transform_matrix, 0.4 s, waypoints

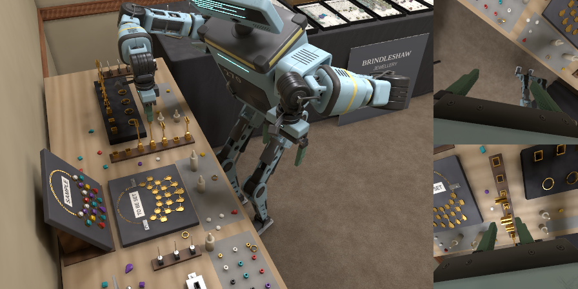R 508 -80 180, 1 1 -100, -35 -94 -1, 40. L 382 428 290, 0 0 -100, 0 -100 0, 110. Base. Camera 1048 871 1033, -50 -54 -68, -74 67 2
right matrix: 0.935 -0.353 0.009 0.508 -0.354 -0.935 0.009 -0.080 0.005 -0.011 -1.000 0.180; gripper: 0.040
left matrix: 1.000 0.001 0.001 0.382 0.001 -1.000 0.000 0.428 0.001 0.000 -1.000 0.290; gripper: 0.110
base: 0.000 0.000 0.000

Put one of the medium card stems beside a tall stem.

right matrix: 0.932 -0.362 -0.009 0.509 -0.362 -0.932 0.002 -0.082 -0.009 0.001 -1.000 0.152
left matrix: 1.000 0.001 0.000 0.382 0.001 -1.000 0.000 0.428 0.000 0.000 -1.000 0.290
